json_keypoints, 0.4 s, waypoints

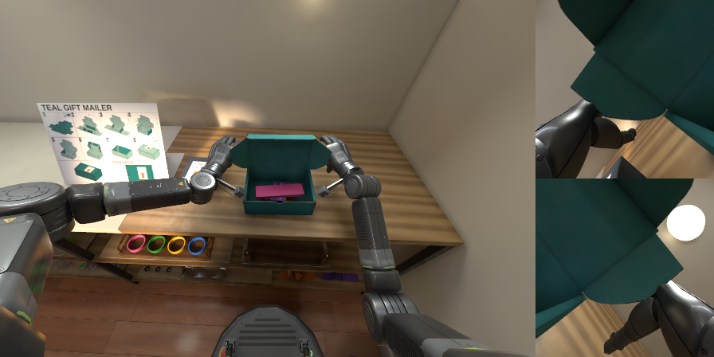R 633 -213 906, 73 0 -68, 64 34 69, 96, tips 15 -12 123, 21 106 124, 4 106 125, -13 107 122, -28 104 102. L 633 138 904, 73 1 -68, -65 33 -69, 52, tips 21 -39 125, 21 -106 124, 4 -106 125, -12 -107 121, -27 -102 103. Base. Head 0 45. Camera 97 0 1371, 67 0 -74, 0 -100 0
{"right": {"points": [545.5, -213.2, 987.7, 596.1, -232.9, 866.0, 670.5, -193.4, 945.8], "thumb": [15.3, -12.2, 123.0], "index": [21.2, 106.4, 123.7], "middle": [4.1, 106.2, 125.5], "ring": [-12.9, 107.1, 121.9], "little": [-28.2, 104.2, 102.3]}, "left": {"points": [545.0, 136.0, 985.4, 609.6, 149.4, 878.8, 656.3, 125.7, 928.6], "thumb": [21.3, -38.7, 124.9], "index": [21.0, -105.9, 124.1], "middle": [3.8, -105.9, 125.4], "ring": [-12.4, -106.9, 121.5], "little": [-27.4, -102.1, 103.4]}, "base": [0.0, 0.0, 0.000], "head": [-0.001, 0.784]}

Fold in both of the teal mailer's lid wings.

{"right": {"points": [524.3, -172.3, 984.6, 572.1, -199.0, 863.1, 650.7, -167.6, 942.5], "thumb": [15.5, -11.9, 122.8], "index": [21.2, 106.3, 123.7], "middle": [4.2, 105.9, 125.4], "little": [-27.7, 104.1, 101.9]}, "left": {"points": [523.9, 93.0, 982.9, 586.1, 114.5, 876.3, 635.3, 95.6, 925.6], "thumb": [21.4, -38.6, 125.3], "index": [20.8, -105.4, 124.8], "middle": [3.8, -106.1, 125.6], "ring": [-12.2, -106.4, 121.5], "little": [-28.1, -104.6, 101.6]}, "base": [0.0, -0.1, 0.000], "head": [-0.004, 0.784]}
